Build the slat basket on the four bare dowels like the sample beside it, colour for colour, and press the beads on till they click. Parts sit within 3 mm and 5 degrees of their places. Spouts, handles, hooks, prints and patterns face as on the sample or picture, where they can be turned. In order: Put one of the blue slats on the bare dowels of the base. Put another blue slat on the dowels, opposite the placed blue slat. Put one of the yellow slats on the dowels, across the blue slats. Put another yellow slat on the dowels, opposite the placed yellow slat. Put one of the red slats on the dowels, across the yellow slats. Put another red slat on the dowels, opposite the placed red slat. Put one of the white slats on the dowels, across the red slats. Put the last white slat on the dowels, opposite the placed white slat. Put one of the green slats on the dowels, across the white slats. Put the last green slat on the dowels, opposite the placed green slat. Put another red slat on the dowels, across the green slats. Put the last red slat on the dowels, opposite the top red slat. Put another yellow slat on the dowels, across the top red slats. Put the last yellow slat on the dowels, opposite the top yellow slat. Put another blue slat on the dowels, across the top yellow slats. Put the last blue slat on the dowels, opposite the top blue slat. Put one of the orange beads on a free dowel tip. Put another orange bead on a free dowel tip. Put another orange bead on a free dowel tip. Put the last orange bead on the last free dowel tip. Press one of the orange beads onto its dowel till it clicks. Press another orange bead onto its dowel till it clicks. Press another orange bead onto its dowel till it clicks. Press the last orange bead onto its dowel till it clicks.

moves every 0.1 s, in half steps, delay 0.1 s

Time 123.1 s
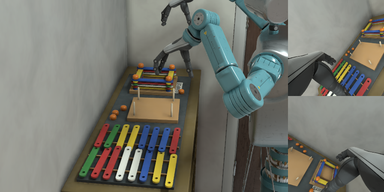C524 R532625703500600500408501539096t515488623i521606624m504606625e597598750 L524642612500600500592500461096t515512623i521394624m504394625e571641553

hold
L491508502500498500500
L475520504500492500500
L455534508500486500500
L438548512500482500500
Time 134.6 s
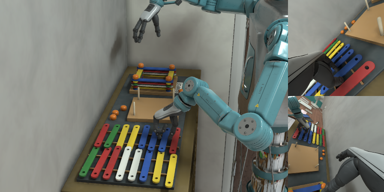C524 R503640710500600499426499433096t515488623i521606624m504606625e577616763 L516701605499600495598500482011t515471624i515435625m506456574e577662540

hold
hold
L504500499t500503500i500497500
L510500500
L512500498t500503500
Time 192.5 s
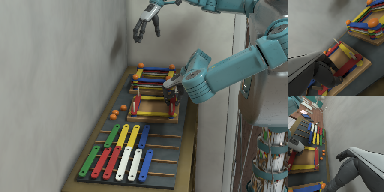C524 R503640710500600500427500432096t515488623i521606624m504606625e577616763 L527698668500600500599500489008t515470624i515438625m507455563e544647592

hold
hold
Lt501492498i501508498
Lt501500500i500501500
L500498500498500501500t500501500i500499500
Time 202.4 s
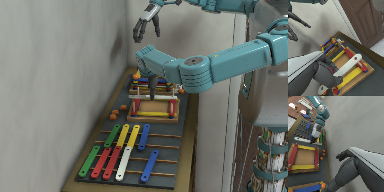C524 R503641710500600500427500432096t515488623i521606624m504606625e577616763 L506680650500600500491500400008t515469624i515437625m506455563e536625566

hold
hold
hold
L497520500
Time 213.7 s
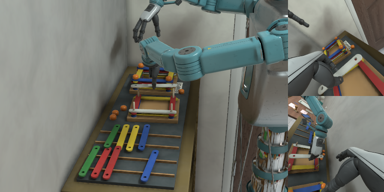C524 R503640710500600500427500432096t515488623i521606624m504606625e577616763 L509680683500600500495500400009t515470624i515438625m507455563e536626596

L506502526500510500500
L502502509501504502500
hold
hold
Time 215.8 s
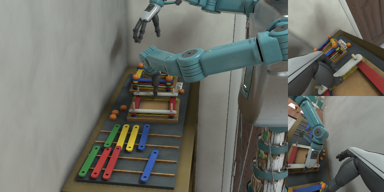C524 R503640710500600500427500432096t515488623i521606624m504606625e577616763 L510696688500600499491499400009t515470624i515438625m507455563e540634604

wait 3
Lt501492498i501507498
Lt499500500i500501500
Lt500501500i500499500
Lt500502500i500499500
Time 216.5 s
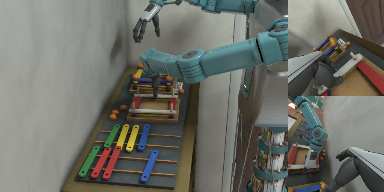C524 R503640710500600500427499432096t515488623i521606624m504606625e577616763 L510697688500600499491499400010t515471624i515437625m507455563e540634604

Lt500502500i500498500
Li500498500
hold
Lt500501500i500498500m500501504
L497490497500498500500i500498500m500501506
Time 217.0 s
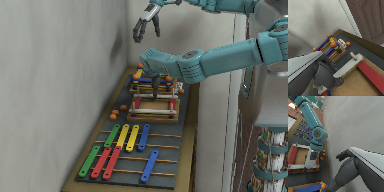C524 R503640710500600500427500432096t515488623i521606624m504606625e577616763 L510697688500600499491499400014t515474624i515434625m507455563e540634604

L495472491500494500500t500501500i500498500
L487464474501486502500m500502505
L476472455501476502500i500499500m500502504
L468480441500468500500m500501504e483478431
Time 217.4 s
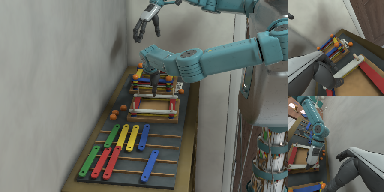C524 R503640710500600500427499432096t515488623i521606624m504606625e577616763 L507691683499600500502500400014t515474624i515432625m507458570e537631596

L467484437500464500500e486476432
L467484437500464500500e490478434
L467484437500466500500m499499501e494480441
L465484438498466501500m499499501
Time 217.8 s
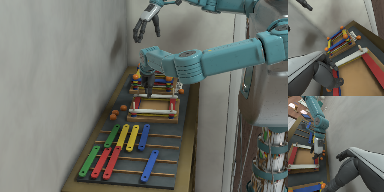C524 R503640710500600500427499432096t515488623i521606624m504606625e577616763 L500687669499600500527500404015t515474624i515431625m507458573e534626582

L465484438498464501500m500499501
L465484438500464500500m500499501
L465484438500464500500
L465490438498464501500
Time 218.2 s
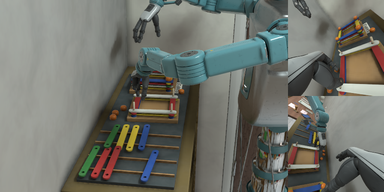C524 R503640710500600500427499432096t515488623i521606624m504606625e577616763 L492684656499600499552500414015t515474624i515431625m506457574e535623571

L465496438498466501500
L467506437498466501500
L467516437498464501500
L467522440498464501500e508506475
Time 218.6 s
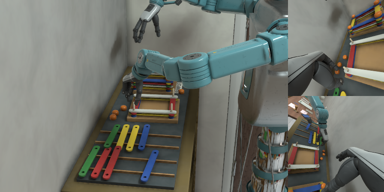C524 R503640710500600500427499432096t515488623i521606624m504606625e577616763 L485685643498600498572500431015t515474624i515431625m506457574e536623563

L467526440498466501500e508506478
L465526438498466501500e508508481
L467526437500464500500
L465524438498464501500
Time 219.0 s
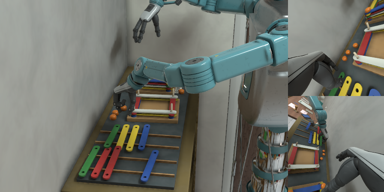C524 R503640710500600500427499432096t515488623i521606624m504606625e577616763 L477690629498600497588500452015t515474624i515431625m506457574e538625559

L465524438498466501500
L467524440498466501500
L469524445498468501500
L476524458498476501500
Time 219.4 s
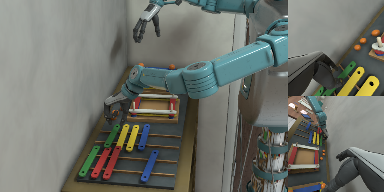C524 R503640710500600500427499432096t515488623i521606624m504606625e577616763 L470695617499600496597500475015t515474624i515431625m506457574e539628558

L486522473498484501500
L493516485500492500500
L496508495
hold
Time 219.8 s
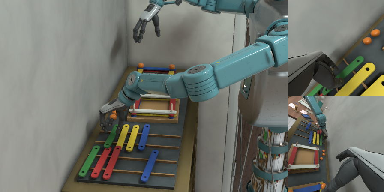C524 R503640710500600500427499432096t515488623i521606624m504606625e577616763 L468699613499600496598500482015t515474624i515431625m506457574e540630558

hold
hold
L501510502
L500520503
L498518501499498498500
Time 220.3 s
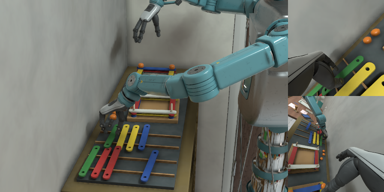C524 R503640710500600500427499432096t515488623i521606624m504606625e577616763 L468701613499600495598500482015t515474624i515431625m506457574e540631559

L498510501
L496504501
L493502501
L491500502
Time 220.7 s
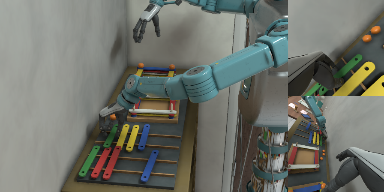C524 R503640710500600500427500432096t515488623i521606624m504606625e577616763 L467702613500600495599500483015t515474624i515431625m506457574e540632561

hold
L501500502
L507502499e501494494
L506504498
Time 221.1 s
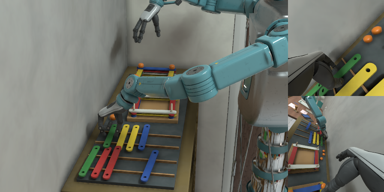C524 R503640710500600500427499432096t515488623i521606624m504606625e577616763 L467702613499600495599500483015t515474624i515431625m506457574e539631561

L502504499
hold
hold
hold
L500500500500496503500t501496500i500504500
